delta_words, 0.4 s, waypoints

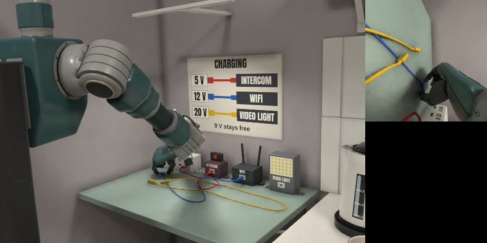R -100 441 1397, -9 81 58, -100 -4 -9, 16, tips 14 25 124, 15 68 125, 7 44 74, -10 40 66, -22 39 60. Base. Camera 455, -1 17 99, 100 5 0

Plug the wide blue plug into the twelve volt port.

R down 2 tipaway 0 close 8t500506501i500496500m500500499l500500500 B500500500
